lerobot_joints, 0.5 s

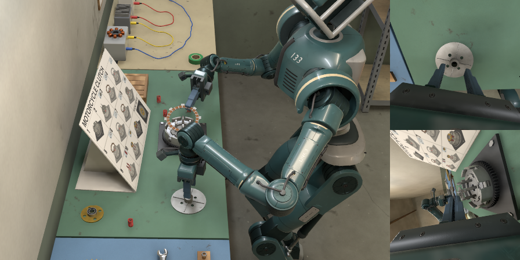R joints 10 30 -21 117 -101 51 46, 440 -48 111, 38 89 -26, -7 -26 -96, 3. L joints 44 52 -42 106 -113 105 23, 437 297 56, -1 0 -100, -27 -96 0, 46. Torso joints 375. Base. Camera 465 1459 1236, -3 -77 -63, -100 1 3
{"right_j1.pos": 10.4, "right_j2.pos": 29.8, "right_j3.pos": -20.8, "right_j4.pos": 117.1, "right_j5.pos": -101.0, "right_j6.pos": 50.5, "right_j7.pos": 45.7, "right_grip.pos": 2, "left_j1.pos": 43.9, "left_j2.pos": 52.2, "left_j3.pos": -41.7, "left_j4.pos": 105.8, "left_j5.pos": -113.2, "left_j6.pos": 105.1, "left_j7.pos": 23.4, "left_grip.pos": 42, "t1.pos": 375.3, "forward.pos": 0.0, "left.pos": 0.0, "turn_left.pos": 0.0}

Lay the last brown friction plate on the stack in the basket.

{"right_j1.pos": 6.6, "right_j2.pos": 28.5, "right_j3.pos": -20.1, "right_j4.pos": 114.3, "right_j5.pos": -96.5, "right_j6.pos": 47.6, "right_j7.pos": 39.5, "right_grip.pos": 0, "left_j1.pos": 43.9, "left_j2.pos": 52.2, "left_j3.pos": -41.8, "left_j4.pos": 105.8, "left_j5.pos": -113.2, "left_j6.pos": 105.1, "left_j7.pos": 23.4, "left_grip.pos": 42, "t1.pos": 375.3, "forward.pos": 0.0, "left.pos": 0.0, "turn_left.pos": 0.0}
